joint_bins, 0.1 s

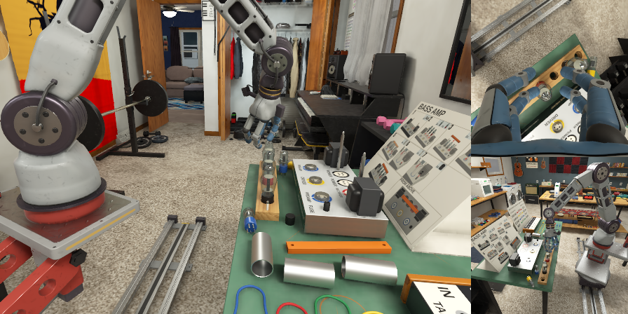R joints 45 25 110 32 49 -56, 720 -294 162, 29 27 -92, 94 -24 23, 38, tips 18 -29 146, 18 25 146, -18 26 146, -18 -25 146. Torso joints 385. Camera -29 -609 391, 83 44 -34, 47 -88 1

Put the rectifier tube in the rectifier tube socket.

126 129 124 117 129 127 89 128 128 128 128 128 128 128 128 128 128 128 128 128
